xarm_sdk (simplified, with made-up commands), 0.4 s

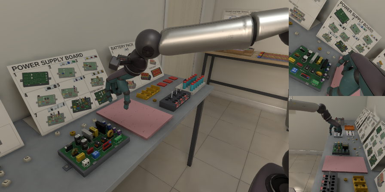R 593 173 960, 0 3 -100, 100 4 0, 42, tips 15 8 124, 15 85 125, 6 44 74, -10 41 64, -21 39 58. Base. Camera 182 514 1251, 58 -68 -45, -76 -65 2
arm.set_servo_cartesian([592.8, 173.2, 960.5, 179.9, -1.7, 92.4])
arm.set_gripper_position(370)
arm.move_thumb(15.2, 7.7, 124.0)
arm.move_index(15.3, 85.3, 125.4)
arm.move_middle(6.4, 43.8, 74.0)
arm.move_ring(-10.3, 41.3, 63.8)
arm.move_little(-21.5, 39.2, 57.9)
base.move(0.0, 0.0, 0.0)

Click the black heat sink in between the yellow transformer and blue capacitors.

arm.set_servo_cartesian([590.5, 172.0, 961.1, 180.2, -1.7, 92.4])
arm.set_gripper_position(369)
arm.move_thumb(15.1, 7.8, 124.0)
arm.move_index(15.3, 85.5, 125.4)
arm.move_middle(6.5, 43.9, 74.2)
arm.move_ring(-10.3, 40.2, 65.6)
arm.move_little(-21.3, 39.3, 59.0)
base.move(0.1, 0.1, 0.0)
